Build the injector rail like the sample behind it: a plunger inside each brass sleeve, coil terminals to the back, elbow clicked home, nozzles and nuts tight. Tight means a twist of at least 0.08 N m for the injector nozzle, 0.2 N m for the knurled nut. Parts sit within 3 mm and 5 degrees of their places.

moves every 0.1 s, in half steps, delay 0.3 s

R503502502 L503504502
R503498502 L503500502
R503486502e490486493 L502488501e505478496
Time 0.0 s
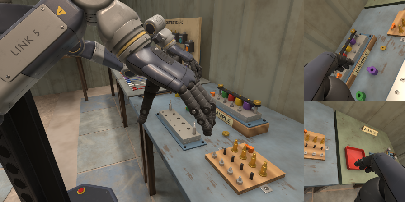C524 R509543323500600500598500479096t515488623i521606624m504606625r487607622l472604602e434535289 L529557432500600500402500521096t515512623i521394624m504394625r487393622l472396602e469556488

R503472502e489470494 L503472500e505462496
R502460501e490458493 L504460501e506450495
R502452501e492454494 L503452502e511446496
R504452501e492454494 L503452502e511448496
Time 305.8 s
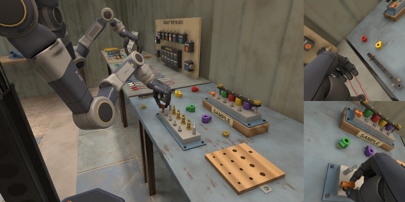C524 R508591437500600500600500497002t517536624i517560625m507545563r490543556l478542551e459561366 L470543513500600500401500484039t515480624i521425625m504426625r488425622l473423609e394546503

hold
hold
hold
R504500501
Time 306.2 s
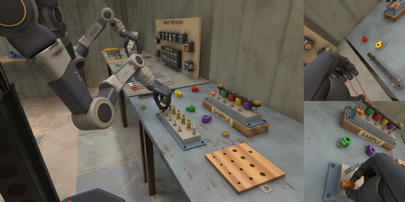C524 R508592437500600500600500497002t517536624i517560625m507545563r490543556l478542551e459561366 L470543513500600500401500484039t515480624i521425625m504426625r488425622l473423609e394546503

R503490500
R503478500
R503472500
R503478500
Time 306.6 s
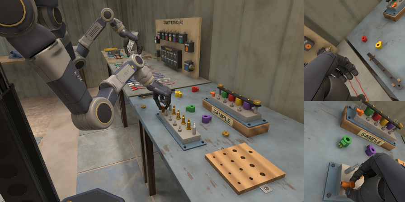C524 R508592437500600500600500497002t517536624i517560625m507545563r490543556l478542551e459561366 L470543514500600500401500484039t515480624i521425625m504426625r488425622l473423609e394546503

R503488500
hold
R503506502
hold
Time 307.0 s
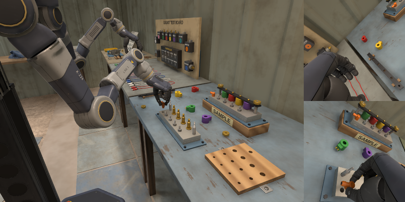C524 R508586437500600500600500497002t517536624i517560625m507545563r490543556l478542551e460560367 L470543513500600500401500484039t515480624i521425625m504426625r488425622l473423609e394546503

hold
hold
R504514498499496502500
R502526497499492502500
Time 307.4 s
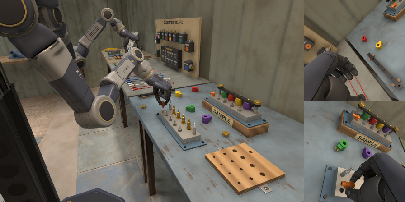C524 R508586437500600500600500497002t517536624i517560625m507545563r490543556l478542551e460560367 L470543514500600500401500484039t515480624i521425625m504426625r488425622l473423609e394546503

R501528498500494500500
R503522500
R504516501
R504512501
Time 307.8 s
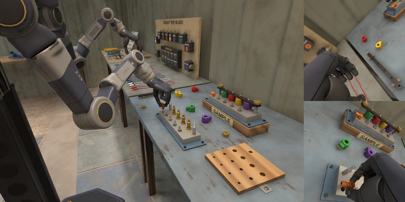C524 R507590437500600500600500501002t517536624i517560625m507545563r490543556l478542551e459561366 L470543513500600500401500484039t515480624i521425625m504426625r488425622l473423609e394546503

R503514500
R503514500
R503510500
hold
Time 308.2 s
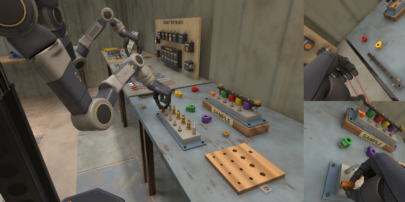C524 R508592437500600500600500501002t517536624i517560625m507545563r490543556l478542551e458561365 L470543514500600500401500484039t515480624i521425625m504426625r488425622l473423609e394546503

hold
hold
R503506500t501520492i502480491m500500501
Rt503533483i505468482r500500501l500500501
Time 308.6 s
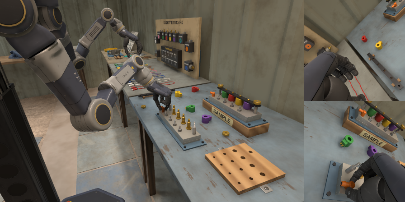C524 R508593437500600500600500501002t517536624i517560625m507545563r490543556l478542551e458562365 L470543514500600500401500484039t515480624i521425625m504426625r488425622l473423609e394546503

R500508500t505541476i509460475
Rt505542476i509461475l501500500
Ri509460474r500500499
Rm500500499l500500499
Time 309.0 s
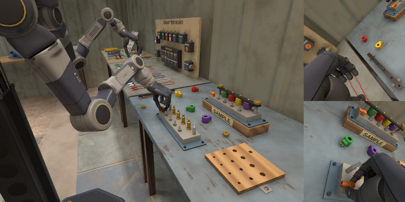C524 R507593437500600500600500501000t517537624i516559625m507545563r490543557l478542552e458562365 L470543514500600500401500484039t515480624i521425625m504426625r488425622l473423609e394546503

hold
hold
Rl502497503
hold
Rl502497503
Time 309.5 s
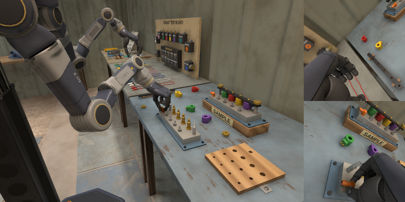C524 R507594437500600500600500501000t517537624i516559625m507545562r490543556l478542551e458562365 L470543514500600500401500484039t515480624i521425625m504426625r488425622l473423609e394546503

hold
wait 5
R503504500500492500500
R503504500500486500500
R503504500500488500500
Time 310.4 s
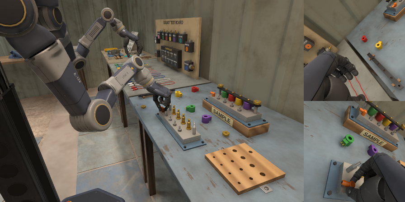C524 R507594437500600500600500501000t517537624i516559625m507545562r490543556l480538554e458562365 L470543514500600500401500484039t515480624i521425625m504426625r488425622l473423609e394546503

hold
hold
R503510500
R503516500
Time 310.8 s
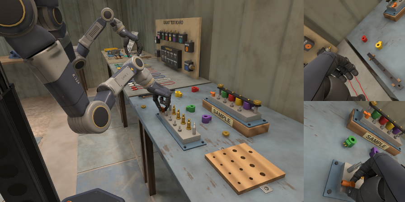C524 R507594437500600500600500509000t517537624i516559625m507545562r490543556l480538554e457562363 L470543513500600500401500484039t515480624i521425625m504426625r488425622l473423609e394546503

R503518500
R503524500
R503530500
R503534500
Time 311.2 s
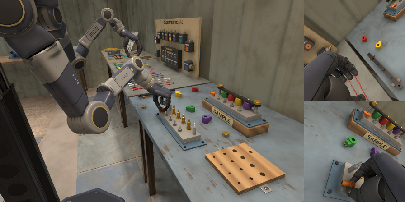C524 R507594437501600500600499509000t517537624i516559625m507545562r490543556l480538554e457562363 L470543513500600500401500484039t515480624i521425625m504426625r488425622l473423609e394546503

R501536498
R502536497
hold
hold
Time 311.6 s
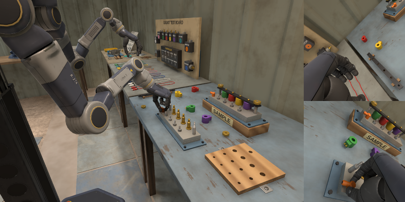C524 R507595437502600501600498509000t517537624i516559624m507545562r490543556l480538554e456562363 L470543513500600500401500484039t515480624i521425625m504426625r488425622l473423609e394546503

R504526498
R504518498
R504510498
R503504500
R503502500
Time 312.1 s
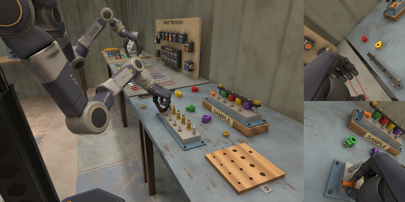C524 R507595437501600501600499509000t517537624i516559624m507545562r490543556l480538554e456563363 L470543513500600500401500484039t515480624i521425625m504426625r488425622l473423609e394546503

hold
hold
R503504500
Rt501520492i505474488m499499512r500497510l499501506
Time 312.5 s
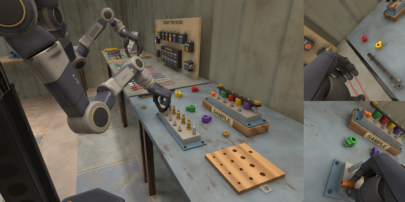C524 R507594437500600500600500509000t517537624i516559624m507545562r490543556l480538554e457563363 L470543514500600500401500484039t515480624i521425625m504426625r488425622l473423609e394546503

R506502499t499505499i500499500m499499510r500498508l499501504
Rm499500506r500499505l500502502
R506500499m500501499r500501499l501501498
R506498499m500500497r500500498
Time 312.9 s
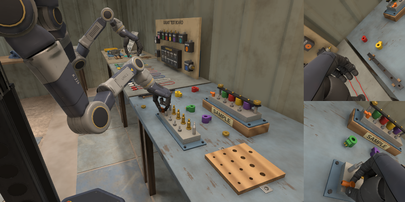C524 R507594437500600500600500509001t517536624i516559625m506543571r490540563l479539558e457562363 L470543514500600500401500484039t515480624i521425625m504426625r488425622l473423609e394546503

R506496499
R506494499
Rm500500499r499500499l500501499
hold
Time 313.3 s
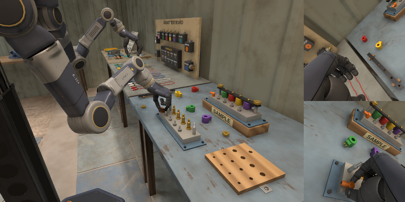C524 R507594437500600500600500509003t517535625i516561625m506544569r490541562l479540556e457562364 L470543514500600500401500484039t515480624i521425625m504426625r488425622l473423609e394546503

hold
Rt499504499i500499500
Rt501500500i500501500r501500501l500499501
Rt500499500i500502500
R504502501t500498500i500503500
Rt500497499i500505500
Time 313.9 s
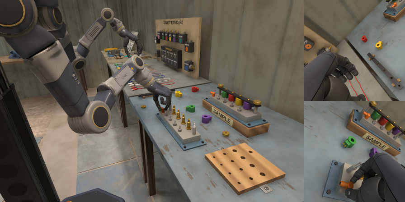C524 R507593437500600500600500509003t516534625i516561625m506544569r490541561l479540555e457562364 L470543514500600500401500484039t515480624i521425625m504426625r488425622l473423609e394546503

Rt500491499i500507500m500500502r500500501
Rt499492499i499504500r499500502l500500502
Rt499495499m500500502
Rt499499500m500500502r499500502
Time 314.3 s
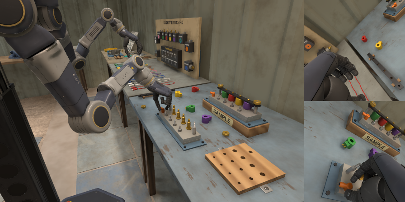C524 R508592437500600500600500508008t516531625i516565625m506544568r491541562l478539556e457562364 L470543513500600500401500484039t515480624i521425625m504426625r488425622l473423609e394546503

Rm500500502r500500502l501500501
R503498500m500500502l501500501
R503486500m500500502
R504466501m500500502r500500501l500500501
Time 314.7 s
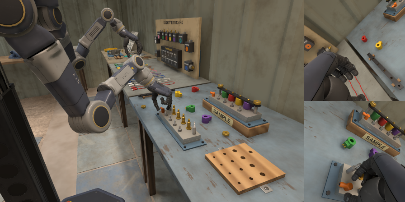C524 R508593437500600500600500509016t516525624i515568625m506544571r490541564l478539558e457562364 L470543514500600500401500484039t515480624i521425625m504426625r488425622l473423609e394546503

R504448501m500500502
R518448496500488500500
R543466489500470500500e511498481
R570486482499450502500
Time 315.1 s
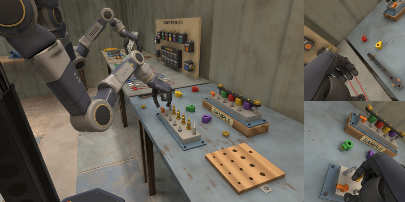C524 R508585437500600500600500509016t515525625i515568625m506543573r490541566l479539560e459561365 L470543514500600500401500484039t515480624i521425625m504426625r488425622l473423609e394546503

R596498474499428502500
R613504469502416501500
R618508468502412501500
R616514471500414500500
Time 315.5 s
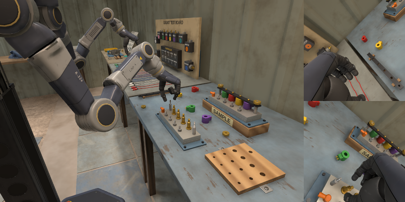C524 R521580433499600499590501543016t515525625i515568625m506543574r490541566l479539560e465560360 L470543514500600500401500484039t515480624i521425625m504426625r488425622l473423609e394546503

R606530474501422498500
R591544478503434500500
R563542485503456500500
R536534492503476500500
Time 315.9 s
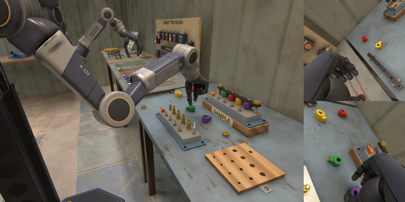C524 R545582427500600498548502588016t515525625i515568625m506543574r490541566l479539560e480550357 L470543513500600500401500484039t515480624i521425625m504426625r488425622l473423609e393546503

R517522497501490498500
hold
hold
hold
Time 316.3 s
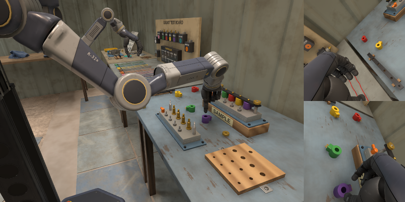C524 R553589424500600500527500596016t515525625i515568625m506543574r490541566l479539560e488543359 L470543514500600500401500484039t515480624i521425625m504426625r488425622l473423609e393546503

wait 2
R507516498t499493500i500508500
R507528498
R507534500t500494500
R507534500i500502500
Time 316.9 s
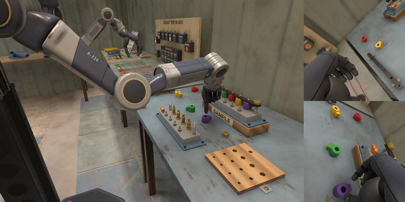C524 R553589424500600500527500596016t515525625i515568625m506543574r490541566l479539560e487543359 L470543513500600500401500484039t515480624i521425625m504426625r488425622l473423609e393546503

R507534500
R507532500
R509524502
R507520500
